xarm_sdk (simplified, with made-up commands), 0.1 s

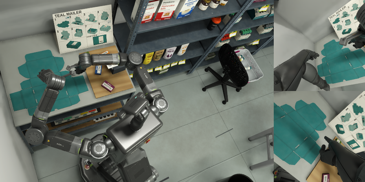R 504 -5 1017, -41 7 -91, 90 -14 -42, 0, tips 26 84 87, 27 146 95, 5 40 64, -10 38 58, -21 37 54. L 489 210 1205, -1 1 -100, -100 8 1, 96, tips 15 12 123, 21 -106 124, 4 -106 125, -13 -107 122, -28 -104 102. Base. Camera -145 512 2620, 20 -42 -88, -62 -75 22
right.set_servo_cartesian([503.9, -4.8, 1016.7, -155.3, -0.1, 81.2])
right.set_gripper_position(0)
right.move_thumb(26.3, 83.5, 87.4)
right.move_index(26.6, 145.6, 94.6)
right.move_middle(5.5, 40.4, 63.8)
right.move_ring(-9.9, 37.5, 58.4)
right.move_little(-20.9, 37.3, 54.5)
left.set_servo_cartesian([488.5, 209.9, 1204.6, 179.4, 0.5, -94.7])
left.set_gripper_position(850)
left.move_thumb(15.1, 12.0, 123.1)
left.move_index(21.1, -105.7, 124.2)
left.move_middle(4.0, -106.2, 125.3)
left.move_ring(-12.5, -106.9, 121.5)
left.move_little(-28.1, -104.4, 102.2)
base.move(0.0, 0.0, 0.0)

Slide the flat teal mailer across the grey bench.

right.set_servo_cartesian([504.5, -11.7, 999.6, -155.2, 0.0, 81.2])
right.move_thumb(26.7, 83.4, 87.6)
right.move_index(26.6, 145.6, 94.1)
right.move_middle(5.5, 40.4, 63.7)
right.move_ring(-10.1, 37.5, 58.5)
right.move_little(-20.4, 37.3, 54.3)
left.set_servo_cartesian([521.4, 234.0, 1159.3, 177.8, 3.1, -93.2])
base.move(-0.2, 0.1, 0.0)
